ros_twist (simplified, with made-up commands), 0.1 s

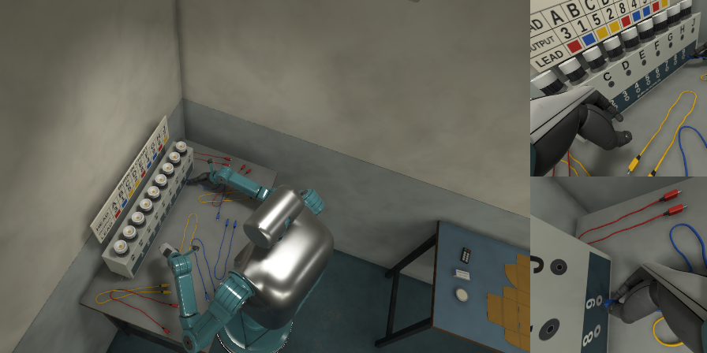R 648 -173 56, 62 69 -37, 22 -61 -77, 1, tips 16 35 124, 16 56 125, 7 45 63. L 416 186 135, 9 -31 -95, -99 -15 -5, 12, tips 15 -28 124, 15 -66 125, 6 -44 74. Base. Camera -113 547 1726, 25 -50 -83, -78 -61 14

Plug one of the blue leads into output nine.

right_twist: {linear: {x: 0.003, y: -0.006, z: -0.009}, angular: {x: 0.04, y: -0.04, z: -0.18}}
right_gripper: {position: 0.001}
right_thumb: {thumb_x: 0.000, thumb_y: 0.000, thumb_z: 0.000}
right_index: {index_x: 0.000, index_y: 0.000, index_z: 0.000}
right_middle: {middle_x: 0.000, middle_y: 0.000, middle_z: 0.000}
left_twist: {linear: {x: 0.000, y: 0.000, z: 0.000}, angular: {x: 0.00, y: 0.00, z: 0.00}}
left_gripper: {position: 0.012}
left_thumb: {thumb_x: 0.000, thumb_y: 0.000, thumb_z: 0.000}
left_index: {index_x: 0.000, index_y: 0.000, index_z: 0.000}
left_middle: {middle_x: 0.000, middle_y: 0.000, middle_z: 0.000}
cmd_vel: {linear: {x: 0.000, y: 0.000}, angular: {z: 0.00}}
